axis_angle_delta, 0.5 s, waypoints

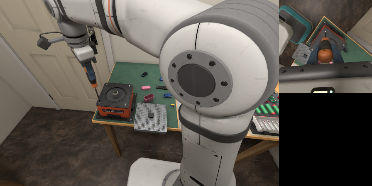R 346 399 272, 0 0 -100, 72 69 0, 31. Base. Head 8 48. Camera 2 161 579, 66 9 -74, 14 -99 0

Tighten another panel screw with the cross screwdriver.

position: 0.1 0.4 0.2; rotation: 0.00 0.00 1.00 63.6; gripper: 2.2
base: 0.0 0.0 0.0
